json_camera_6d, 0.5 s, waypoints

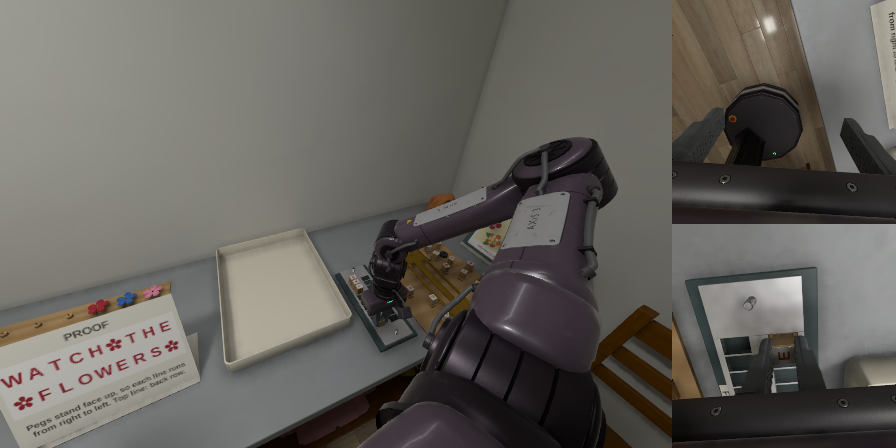R 124 267 706, 0 82 57, -92 23 -33, 19. L -470 323 188, 0 82 57, -1 -57 82, 110. Base. Camera 665, 0 -82 -58
{"right": {"position": [0.124, 0.267, 0.706], "rotation": [0.399, 0.527, -0.750, -0.917, 0.230, -0.327], "gripper": 0.019}, "left": {"position": [-0.470, 0.323, 0.188], "rotation": [-1.000, 0.004, -0.005, -0.006, -0.574, 0.819], "gripper": 0.110}, "base": [0.000, 0.000, 0.000]}

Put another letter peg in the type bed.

{"right": {"position": [0.125, 0.264, 0.704], "rotation": [0.411, 0.526, -0.744, -0.912, 0.233, -0.338], "gripper": 0.030}, "left": {"position": [-0.471, 0.323, 0.188], "rotation": [-1.000, 0.004, -0.005, -0.006, -0.573, 0.819], "gripper": 0.110}, "base": [0.000, 0.000, 0.000]}
